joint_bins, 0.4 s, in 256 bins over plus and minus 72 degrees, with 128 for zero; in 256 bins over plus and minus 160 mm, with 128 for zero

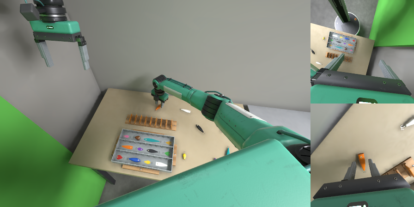R joints 52 21 -62 48 55 -75 -98, 713 -257 875, 0 0 -100, -86 -50 0, 39. L joints 132 15 -131 83 140 -89 22, 583 115 1380, -24 14 -96, 41 91 3, 110. Torso joints 862. Base. Head -19 50. Camera 130 -26 1648, 60 -21 -77, -32 -95 0

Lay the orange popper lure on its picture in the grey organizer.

128 128 128 127 128 128 127 90 128 128 128 128 128 128 128 255 128 128 128 128 128 128
